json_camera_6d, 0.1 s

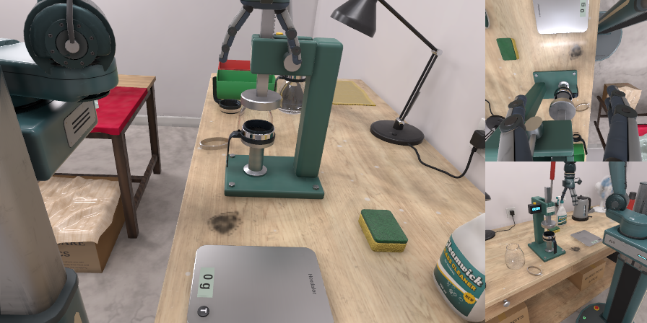R 30 -180 567, -5 86 51, -100 -4 -4, 106, tips 0 -63 122, 10 62 123, -10 62 123. Camera 1351, 5 -86 -51
{"arm": {"position": [0.030, -0.180, 0.567], "rotation": [0.015, 0.511, -0.859, -0.999, -0.036, -0.038], "gripper": 0.106, "thumb": [0.000, -0.063, 0.122], "index": [0.010, 0.062, 0.123], "middle": [-0.010, 0.062, 0.123]}}

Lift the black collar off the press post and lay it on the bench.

{"arm": {"position": [0.030, -0.180, 0.568], "rotation": [0.015, 0.511, -0.859, -0.999, -0.036, -0.038], "gripper": 0.106, "thumb": [0.000, -0.062, 0.122], "index": [0.010, 0.061, 0.123], "middle": [-0.010, 0.061, 0.123]}}
